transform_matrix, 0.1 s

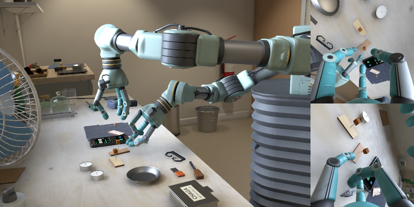R 597 309 47, 54 60 -59, 84 -35 41, 42, tips 0 -27 148, -18 -10 95, -38 11 153. L 602 362 146, -1 -1 -100, 70 72 -1, 49, tips 0 32 147, 28 -17 147, -29 -15 147. Camera 17 1154 407, 47 -85 -23, -88 -47 -4
right matrix: -0.036 0.842 0.538 0.597 0.715 -0.354 0.602 0.309 0.698 0.407 -0.590 0.047; gripper: 0.042; thumb: 0.000 -0.027 0.148; index: -0.018 -0.010 0.095; middle: -0.038 0.011 0.153
left matrix: -0.718 0.696 -0.006 0.602 0.696 0.718 -0.008 0.362 -0.001 -0.010 -1.000 0.146; gripper: 0.049; thumb: 0.000 0.032 0.147; index: 0.028 -0.017 0.147; middle: -0.029 -0.015 0.147

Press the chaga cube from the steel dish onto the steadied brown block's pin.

right matrix: -0.034 0.883 0.469 0.583 0.769 -0.277 0.576 0.289 0.638 0.380 -0.670 0.087; thumb: 0.000 -0.027 0.149; middle: -0.034 0.018 0.152
left matrix: -0.714 0.690 0.119 0.588 0.697 0.717 0.022 0.381 -0.070 0.098 -0.993 0.180; gripper: 0.063; thumb: 0.000 0.039 0.146; index: 0.034 -0.020 0.147; middle: -0.034 -0.018 0.146
